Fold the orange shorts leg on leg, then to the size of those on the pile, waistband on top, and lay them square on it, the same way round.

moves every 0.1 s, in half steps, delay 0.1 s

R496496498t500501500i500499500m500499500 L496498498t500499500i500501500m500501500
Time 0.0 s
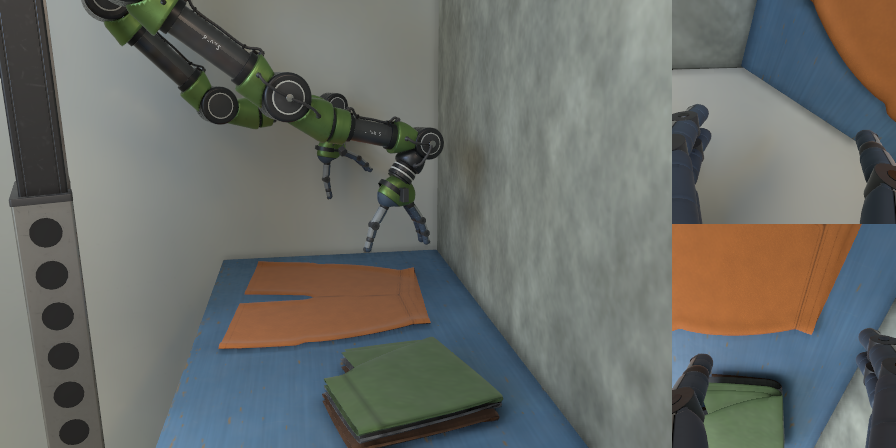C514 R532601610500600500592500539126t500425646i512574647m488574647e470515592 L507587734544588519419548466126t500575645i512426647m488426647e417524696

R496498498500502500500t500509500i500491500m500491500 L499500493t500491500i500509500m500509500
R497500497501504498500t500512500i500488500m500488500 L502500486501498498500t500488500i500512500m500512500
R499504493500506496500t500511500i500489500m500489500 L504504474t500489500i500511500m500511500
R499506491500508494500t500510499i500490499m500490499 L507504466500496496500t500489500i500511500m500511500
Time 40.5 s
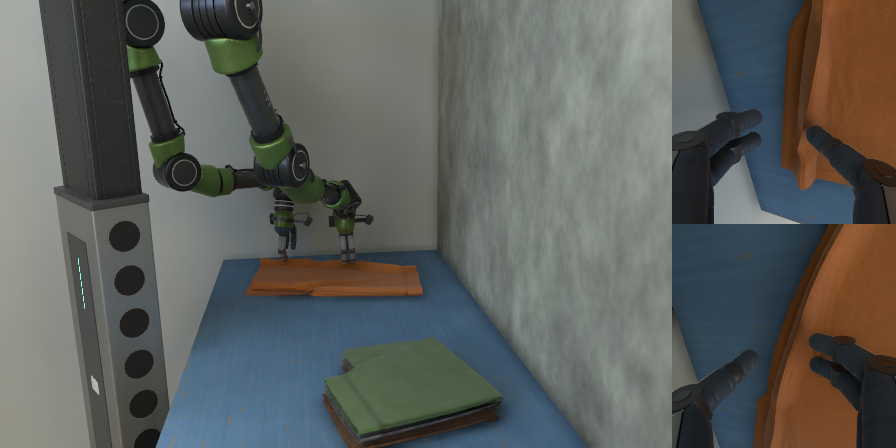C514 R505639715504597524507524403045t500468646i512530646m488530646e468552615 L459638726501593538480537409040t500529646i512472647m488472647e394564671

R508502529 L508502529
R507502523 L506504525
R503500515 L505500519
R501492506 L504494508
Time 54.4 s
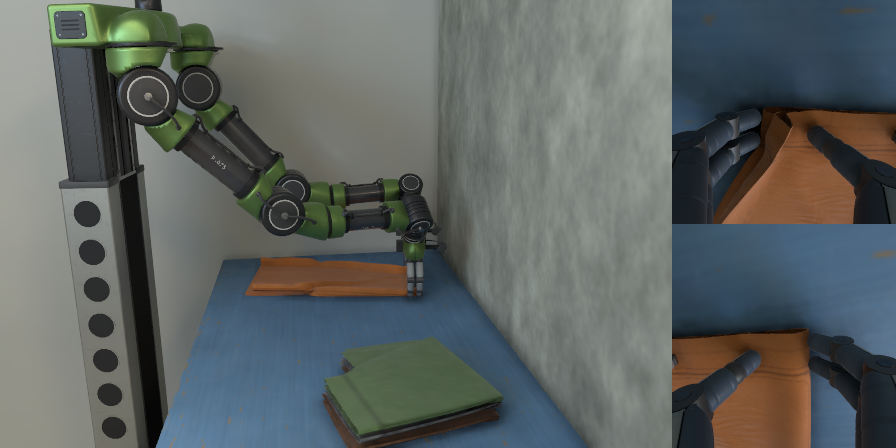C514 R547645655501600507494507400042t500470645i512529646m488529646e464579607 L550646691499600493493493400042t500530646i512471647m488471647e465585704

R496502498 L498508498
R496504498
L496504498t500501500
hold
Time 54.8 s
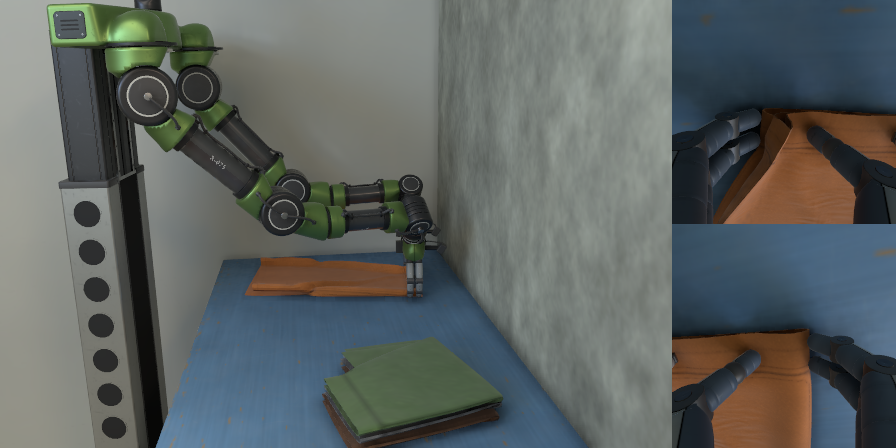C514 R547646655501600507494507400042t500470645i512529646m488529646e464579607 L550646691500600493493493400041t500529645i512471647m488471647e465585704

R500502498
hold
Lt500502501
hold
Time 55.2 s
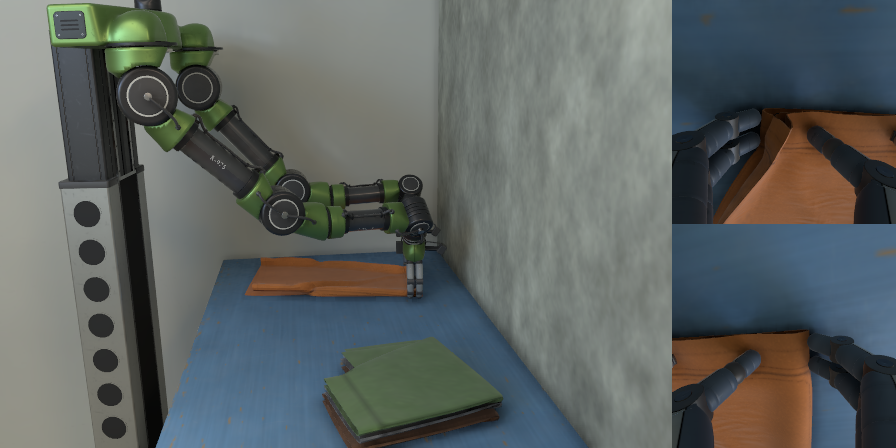C514 R547646655501600507494507400042t500470645i512529646m488529646e464579607 L550646691500600493493493400041t500530645i512471647m488471647e465585704

hold
R498502500t500499501
R498504500 L498506498
Rt500502500i500498500m500498500 Lt500498500i500502500m500502500
R498504500t500508498i500494499m500494499 Lt500494499i500505499m500504499
R498504502t500515496i500489498m500488498 L498506496t500489497i500509498m500509498
R498506502t500520493i500485496m500485496 L498506496t500483495i500513497m500513497
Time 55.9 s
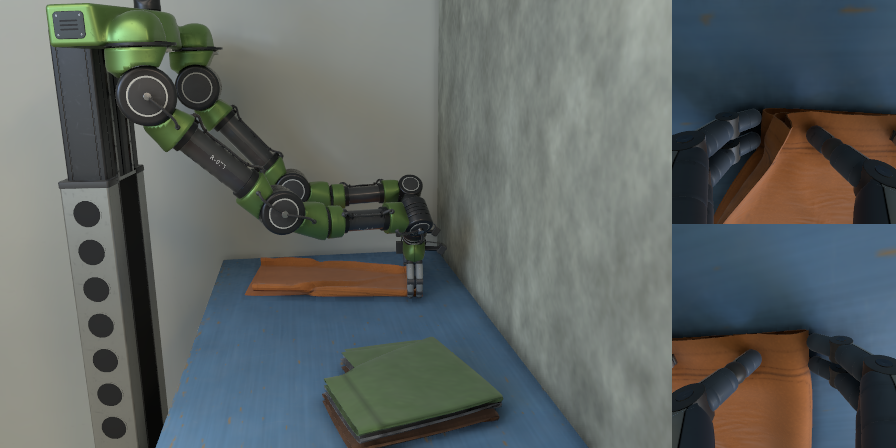C514 R547646655501600507494507400037t500473645i512526646m488527646e464579607 L550646691500600493493493401038t500528645i512474646m488473646e465585704

R498504502t500521493i500485496m500484496 L496504496t500480493i500514496m500514496
R496504500t500516495i500491498m500490498 L496504498t500483495m500511497
R496504498t500512497i500496500m500495500 L496504500i500506499m500507499
R496506496t500508499i500501502m500500502 L496504500t500489498i500501501m500502501
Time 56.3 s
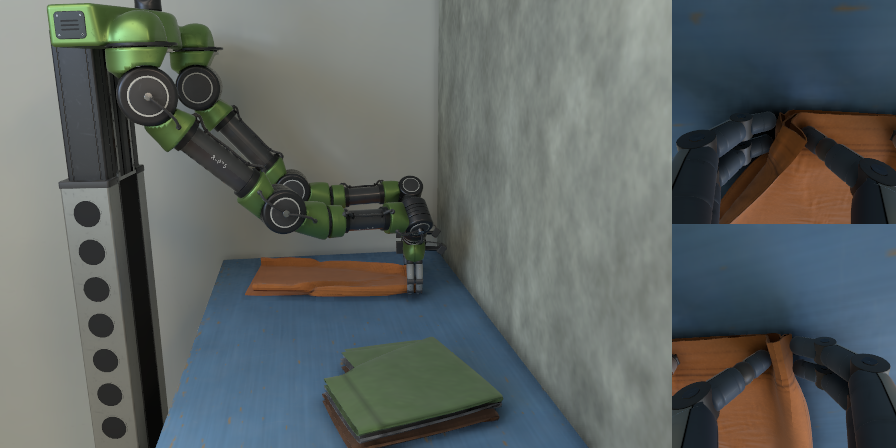C514 R547647657501600508494508400014t500481643i512512642m488513643e464578608 L550647690499600492493492401017t500521643i512487643m488486643e465585703

R498508496t500506499i500503502m500502501
R498508498t500505500i500504502m500503502 L498506502t500493499i500499501m500499501
Rt500504500 L498508500t500493499
R496508500 Lt500494499i500499501
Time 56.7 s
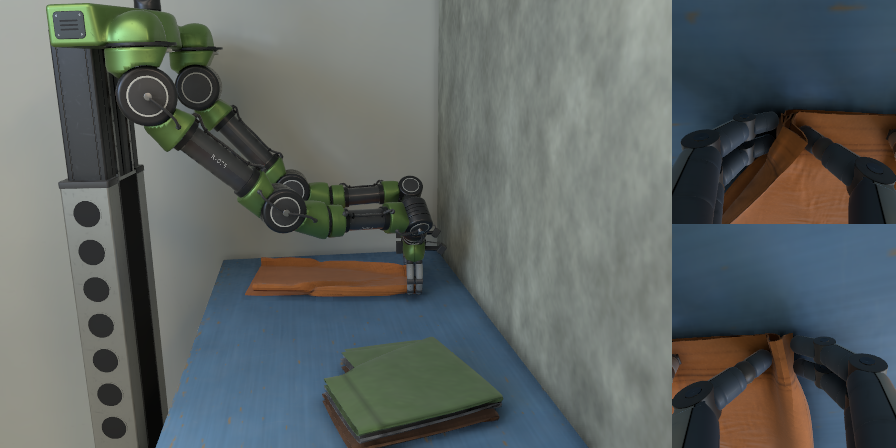C514 R547647657501600508494508401018t500481644i512515645m488516645e465578608 L550647689500600492493492401016t500519644i512487644m488486644e465585703

R496508500t500507498i500498499m500497499 L496508498t500490498i500502500m500503500
R496508502t500509497i500496499m500495498 Lt500490497i500503499m500504499
Rt500513496i500492498m500491497 L496506498t500485494i500509497m500509497
R498506502t500516494i500490497m500489496 Lt500485494m500509497
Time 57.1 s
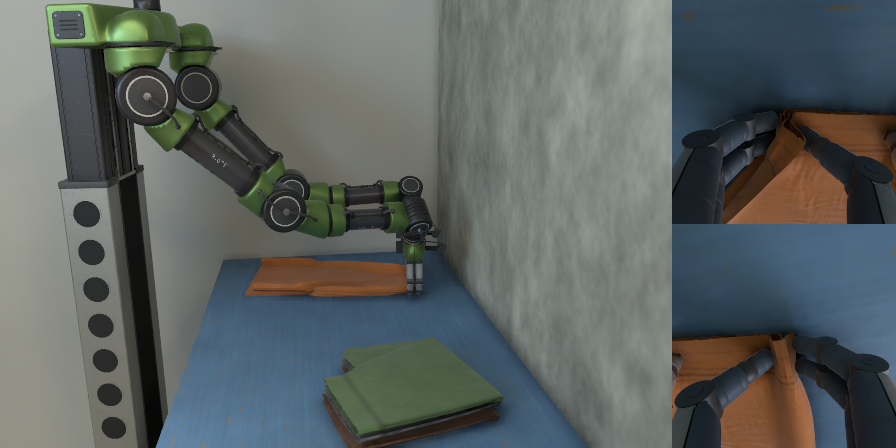C514 R547647657501600508494508401015t500483643i512515645m488516645e465578609 L550647689500600492493492401013t500517643i512488644m488486645e465585703

Rt500521490i500487494m500485494 L498506500t500482492i500510496m500510496
R496508500t500520491i500489496 L498506500t500483493i500508497m500508497
Rt500520491m500489496 Lt500479491i500511496m500511496
R496506498 L496508500t500479490
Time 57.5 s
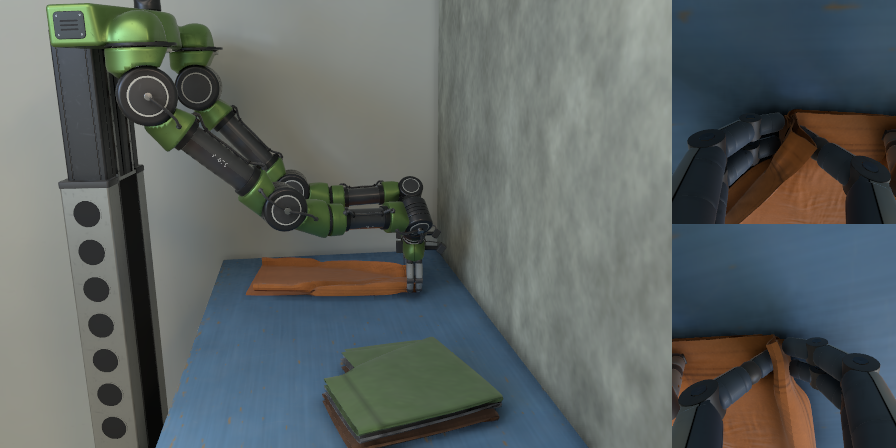C514 R548647659501600508494508401004t500487642i512507642m488510643e465577609 L550647688500600492493492401005t500514642i512492643m488491643e465585702

R498506498t500524487i500488494m500484493 L496506498t500475487i500514494m500514494
Rt500524487i500487494 Lm500514493
R498508498t500525486i500486493m500482492 L498508498t500474486i500515493m500516493
Rt500525486
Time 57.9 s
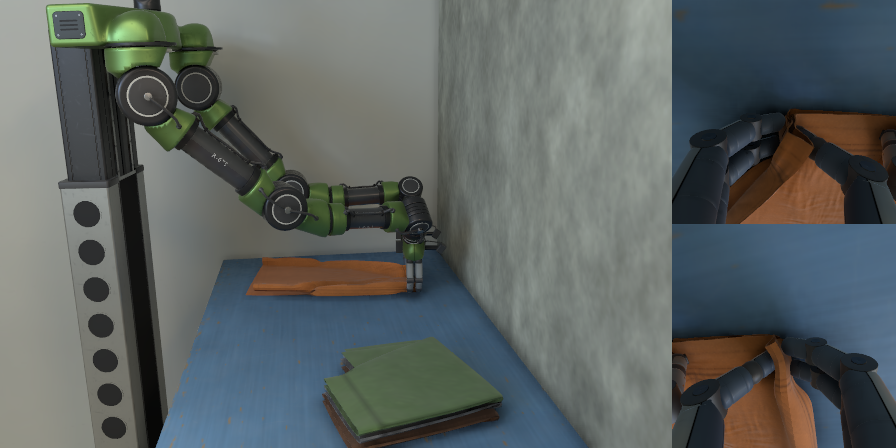C514 R548647659501600508494508400003t500488642i512506642m488510643e465577609 L549647687500600493493493401003t500512642i512493643m488492643e465585702

R496506498
Rt500525486 Li500516492
L498506500m500517492
R498508498m500481492
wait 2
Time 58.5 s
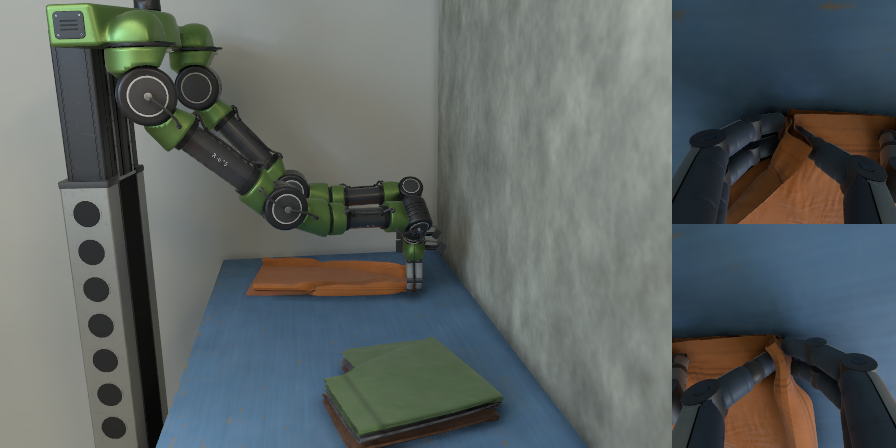C514 R548647659501600508494508400003t500489642i512506642m488511644e466576610 L549647687500600493493493401002t500511642i512492643m488492643e465585702

L496508500
R496506496
hold
hold
hold
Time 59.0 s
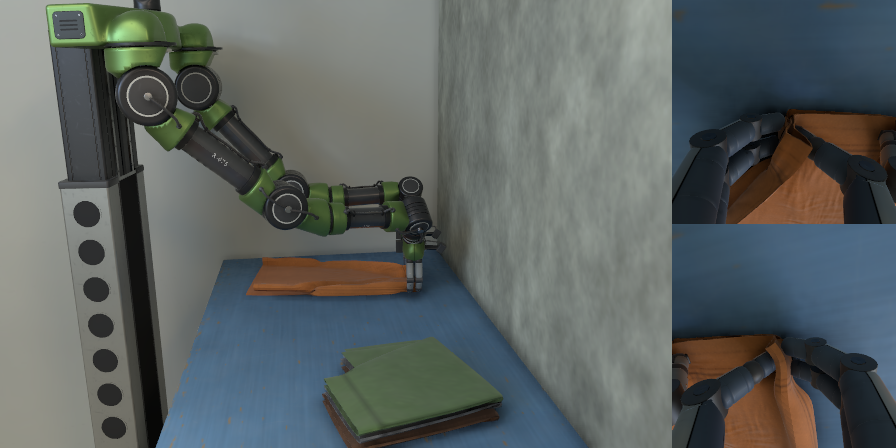C514 R548647659501600507494508400003t500489642i512506642m488511644e465577610 L549647687500600493493493401002t500511642i512492643m488492643e465585702

R496498496 L496498500502500498500
R494490496498502498500 L494490500
R492476496498502496500t500525486 L492476500502498494500
R490462499498502492500i500486493 L490462501500498492500
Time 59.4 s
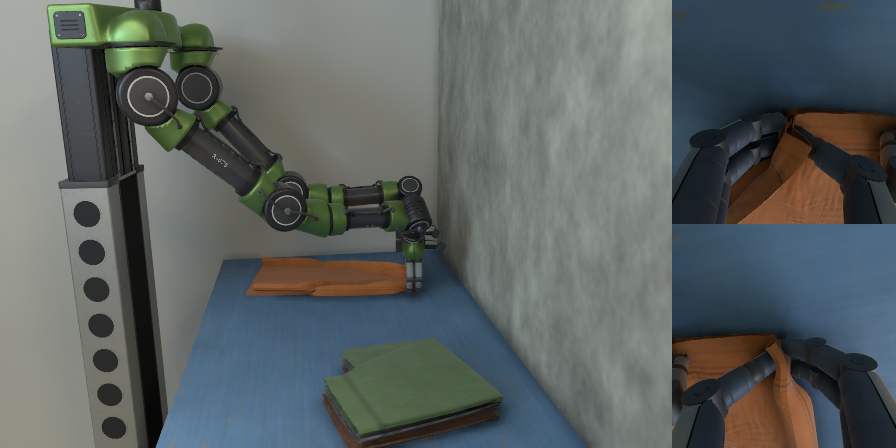C514 R547646659502600507493507400002t500489642i512506642m488510644e464578609 L549646687501600493493493400002t500511642i512492643m488492643e463587702

R486448499499500488500m500481491 L486448501499498488500t500475486i500517492
R484440499499500486500 L482440501499500486500
R482436499499502484500 L482436501499500484500
R480436499499502484500 L480436499499498484500i500518491
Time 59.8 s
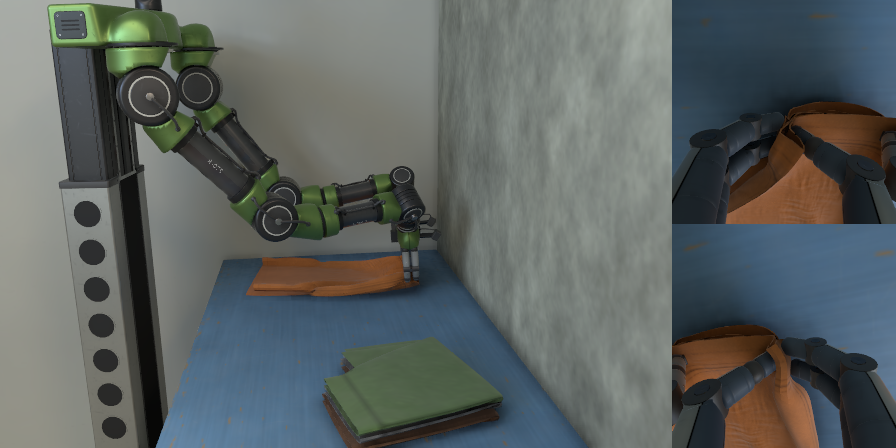C514 R545636659509599506493507400002t500489642i512506642m488510644e458584608 L547636687509599493493493400002t500510642i512492644m488492644e457591702

R480440499499502484500 L480438499499498484500
R478442499499500486500 L478442501499498484500m500518491
R478446499499500484500 L476446501499500484500
R476448499499502484500 L476448501499500486500
